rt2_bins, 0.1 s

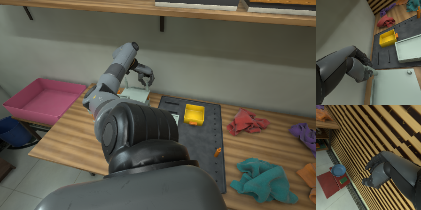R 380 -562 336, 0 3 -100, 100 6 0, 28, tips 17 24 124, 25 69 125, 6 68 125, -13 41 67. L 123 802 199, 5 2 -100, -99 -9 -5, 8, tips 16 -35 122, 25 -59 124, 6 -59 124, -14 -43 57. Base. Head 80 45. Camera 64 80 750, 12 69 -71, 99 -17 0

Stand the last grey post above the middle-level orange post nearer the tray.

0 128 128 128 128 128 128 182 128 128 128 128 128 128 128 128 128 128 128 128 128 128 128 128 128 128 255 128 128 128 128 128 128 128 128 128 128 128 128 128 128 128 128 128
